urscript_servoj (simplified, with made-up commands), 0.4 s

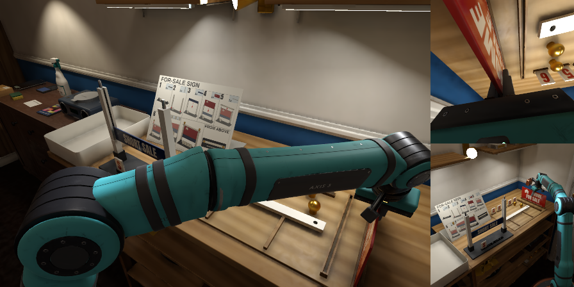R joints 34 19 77 14 68 -44, 795 -440 106, 36 3 -93, -10 100 0, 5. Base. Camera 202 -448 600, 64 57 -52, 65 -76 -4
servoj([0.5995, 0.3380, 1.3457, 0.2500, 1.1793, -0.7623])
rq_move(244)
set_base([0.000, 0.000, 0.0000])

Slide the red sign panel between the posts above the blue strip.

servoj([0.5970, 0.3302, 1.2939, 0.2465, 1.2398, -0.7527])
rq_move(254)
set_base([0.000, 0.000, 0.0001])
